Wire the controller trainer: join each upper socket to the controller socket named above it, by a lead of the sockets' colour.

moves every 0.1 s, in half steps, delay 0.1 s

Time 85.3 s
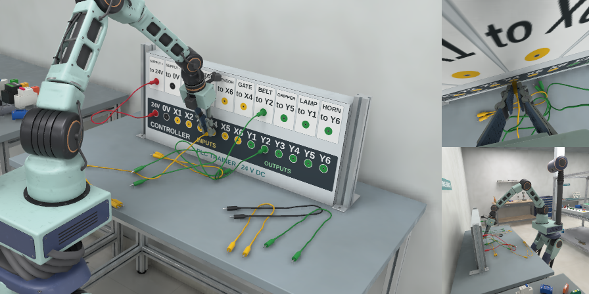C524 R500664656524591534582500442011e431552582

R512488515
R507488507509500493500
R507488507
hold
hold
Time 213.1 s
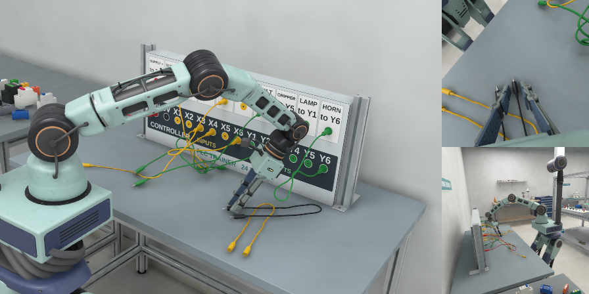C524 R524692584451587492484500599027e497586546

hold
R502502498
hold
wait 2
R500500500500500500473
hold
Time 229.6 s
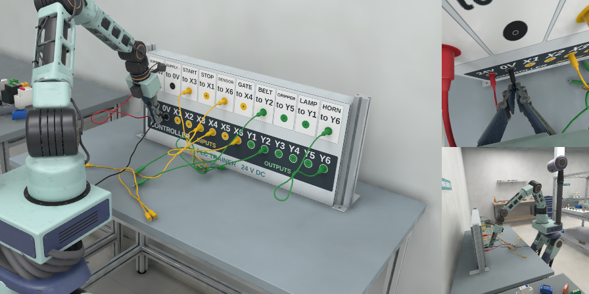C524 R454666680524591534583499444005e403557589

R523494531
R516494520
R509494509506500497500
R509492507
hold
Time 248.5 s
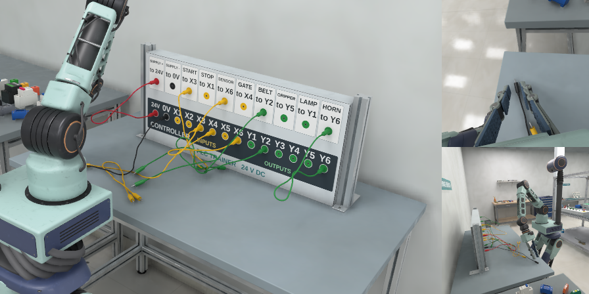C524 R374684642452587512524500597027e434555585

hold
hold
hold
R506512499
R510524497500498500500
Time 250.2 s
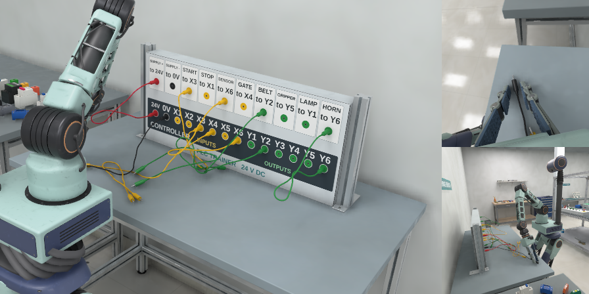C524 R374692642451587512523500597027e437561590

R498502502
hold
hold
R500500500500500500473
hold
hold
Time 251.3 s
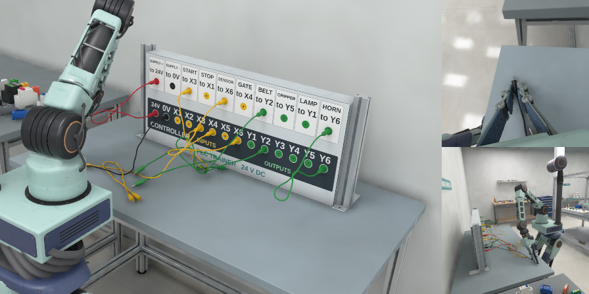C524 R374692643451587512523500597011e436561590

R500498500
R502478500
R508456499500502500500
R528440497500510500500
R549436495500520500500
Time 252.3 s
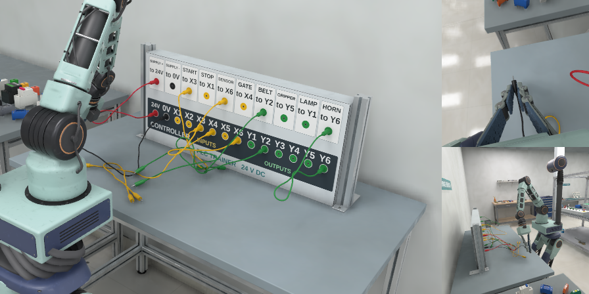C524 R391673641458587526553500585011e438545571

R555470498500536500500
R553470498500536500500
R555470498500538500500
R554470502500538500500
R554470504498536500500
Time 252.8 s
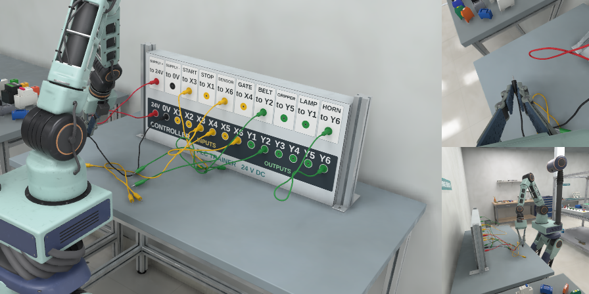C524 R405664641469586540579500562011e435537558

R554470506498536500500
R553470508500538500500
R551470510500538498500
R551470514500538498500
R550470518500538500500
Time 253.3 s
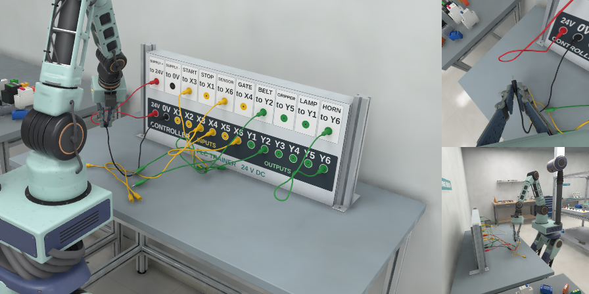C524 R420656643484586548595500531011e427532549

R550470520500538500500
R550470522500538500500
R548470524500538498500
R547470528500538498500
R545470531500538500500
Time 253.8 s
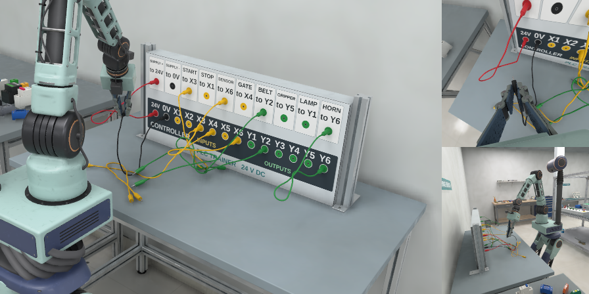C524 R433647649502586550600500497011e420530547

R545472533500538500500
R544474535500538500500
R544474539500540500500
R544474541500540500500
R545474547500538498500
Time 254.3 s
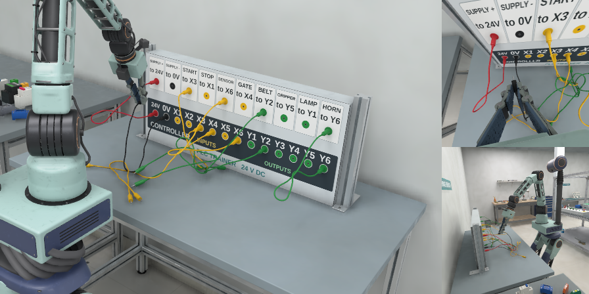C524 R445640659519587546593500462011e414532553

R548474554500534498500
R550480560502524500500e485530559
R546488560502512500500e498530556
R535494546e507522541
R525498531e511514527
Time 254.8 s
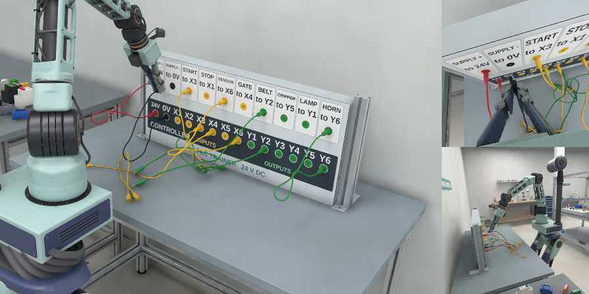C524 R457635673529587541582500443011e410539567

R510500515
R503500506
hold
hold
hold
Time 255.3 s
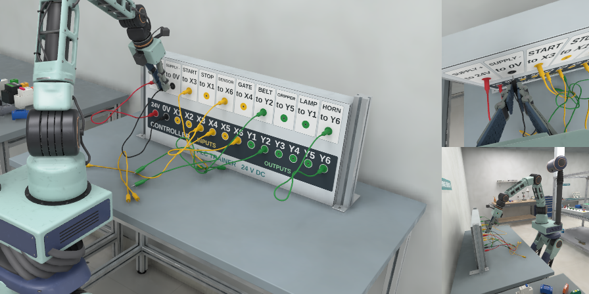C524 R460635676529586542582500443011e411541571

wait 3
R502500502
R504498504
R507500509
R507500509
R507500511
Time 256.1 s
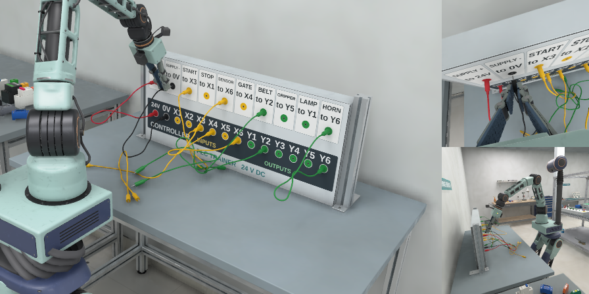C524 R460634677529586542582500443011e411541571

R507500509
R507500509
R507500511
hold
hold
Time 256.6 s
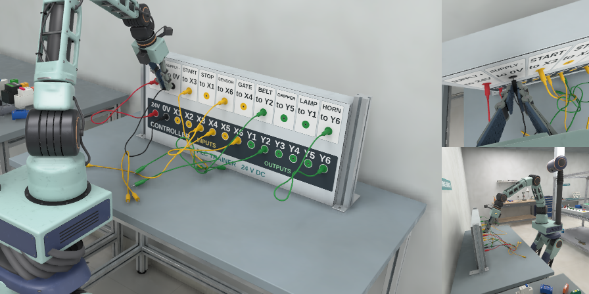C524 R462634679529587541582500443011e412543574

hold
R505500509
R509500513
R512500517
R514500520
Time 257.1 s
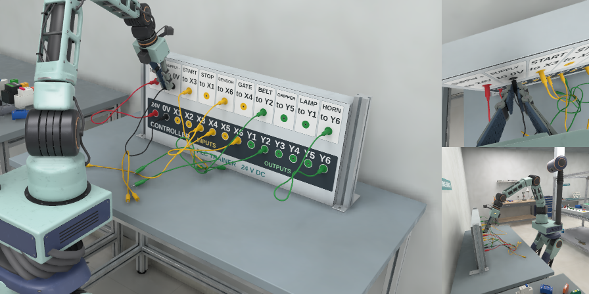C524 R462634680528587541582500443011e413543574

R516500522
R515500524
R517500526504500498500
hold
R512500517504500496500
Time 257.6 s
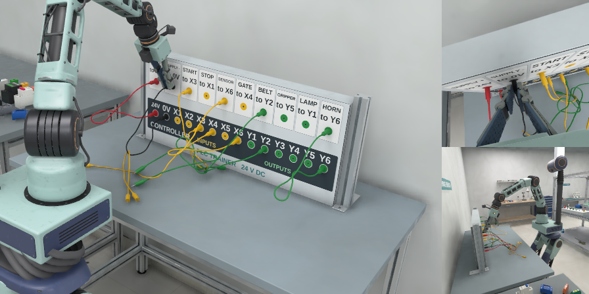C524 R463634681528588539582500443011e414545577

R507500509
R504500504502500498500
R504500502
hold
hold
R500500500500500500500
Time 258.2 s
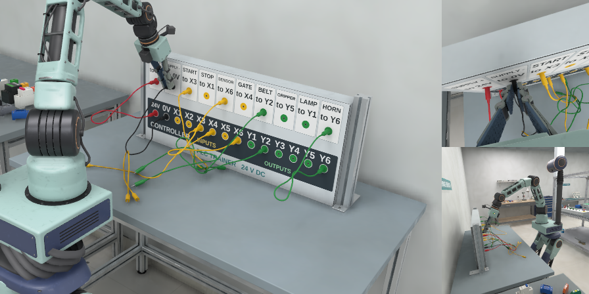C524 R463634681528587539582500443011e413544576

hold
hold
hold
R500500500500500500516
hold
hold
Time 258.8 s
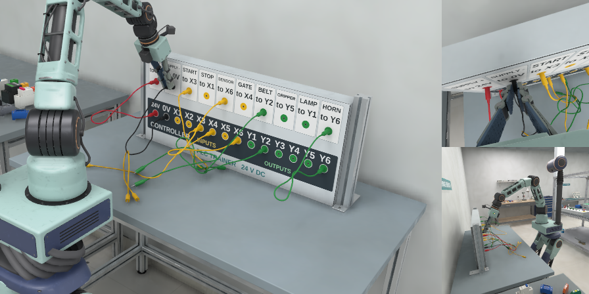C524 R463634681528587540582500443014e413544576

hold
hold
hold
R498494498
R495478489502500500500
R489460475502504498500
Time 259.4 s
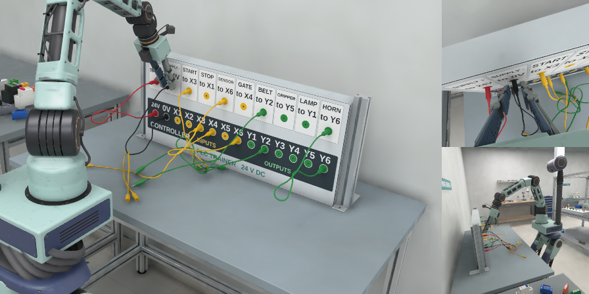C524 R463633681528587540582500443027e413544576

R483450452500514498500
R479460435500524500500
R486482432500532500500
R491502435498536500500
R495516439498538500500
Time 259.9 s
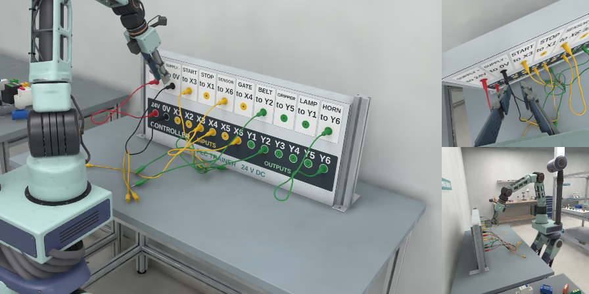C524 R459624666536587535569500428027e408537563

R495520439498540500500
R495522441498538500500
R494526443498538500500
R494528445500538500500
R494528445498540500500
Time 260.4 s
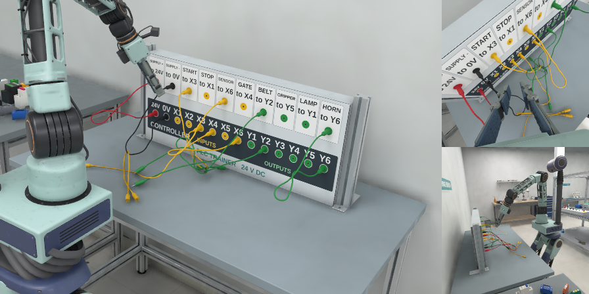C524 R457630650546587520540500408027e401536559

R494528445498538500500
R492532445498538500500
R492534449500538500500
R492534449500538500500
R492536449498538500500e470518517
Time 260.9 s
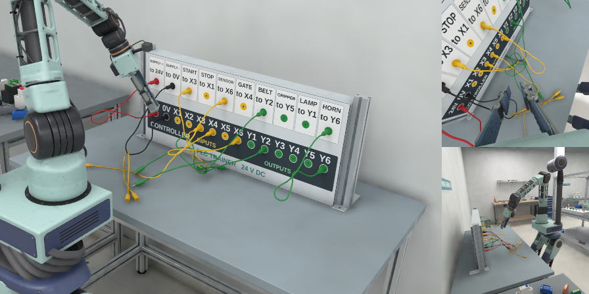C524 R456639636550587503505501400027e395538560

R490538450498538500500
R489538454498538500500
R489540452500540500500
R489540452500538500500
R489540454498538500500
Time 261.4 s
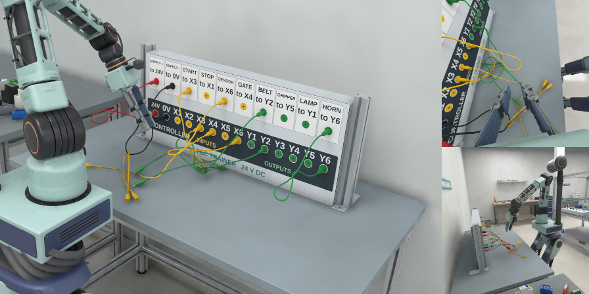C524 R453649623548587485469500405027e388542565

R489542454498538500500
R489544456500538500500
R489544456500538500500
R489544458500538500500
R491544459500536500500
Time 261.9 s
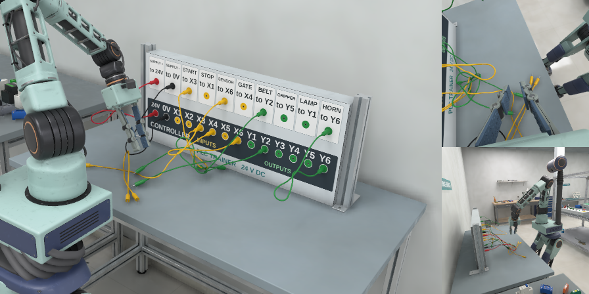C524 R450661610540586469438500422027e384549572

R491546457498536500500
R491554455498538500500
R493562455500534500500
R497568459500522500500
R500564468500510500500
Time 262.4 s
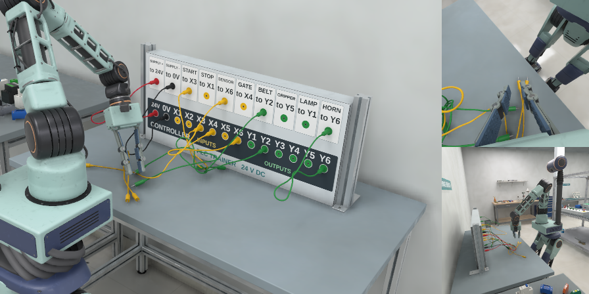C524 R448676599528586457416500446027e383556581

R500550480
R501532492
R502516498502500500500
hold
R500500500
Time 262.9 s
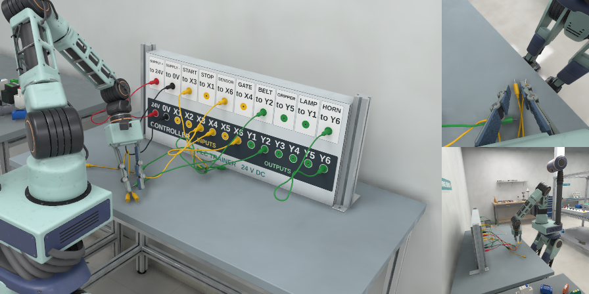C524 R448686595527586456414500448027e383562586

hold
hold
R503500494500500500494
R508500487500502500500
R514502481
R516504480500502500500
